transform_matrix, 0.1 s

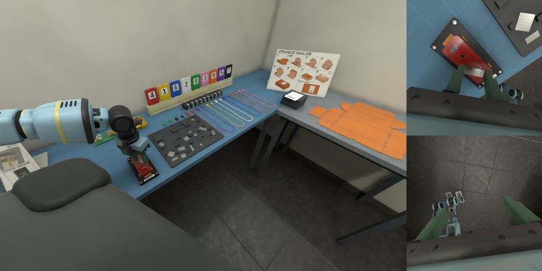R 335 -385 1141, 0 0 -100, 0 -100 0, 110. L 365 452 888, 1 0 -100, 19 -98 0, 38. Base. Head 29 43. Camera 155 39 1380, 64 35 -68, 48 -88 0
right matrix: 1.000 0.001 0.001 0.335 0.001 -1.000 -0.002 -0.385 0.001 0.002 -1.000 1.141; gripper: 0.110
left matrix: 0.982 0.188 0.006 0.365 0.188 -0.982 0.001 0.452 0.006 0.000 -1.000 0.888; gripper: 0.038
base: 0.000 0.000 0.000
head: 0.499 0.751

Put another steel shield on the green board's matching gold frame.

right matrix: 1.000 0.001 0.002 0.335 0.001 -1.000 -0.003 -0.384 0.002 0.003 -1.000 1.141
left matrix: 0.982 0.188 0.006 0.365 0.188 -0.982 0.000 0.453 0.006 0.001 -1.000 0.887; gripper: 0.034
base: -0.012 0.020 0.054
